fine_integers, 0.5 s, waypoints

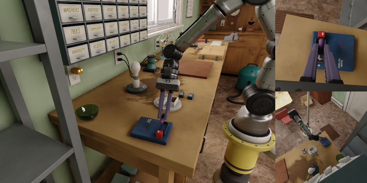R 322 -91 83, 32 40 -86, 78 -62 0, 13. Camera 545 374 429, -24 -87 -43, -96 28 -3
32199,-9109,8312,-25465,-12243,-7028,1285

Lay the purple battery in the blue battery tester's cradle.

32188,-9130,6107,-25489,-12231,-7049,0
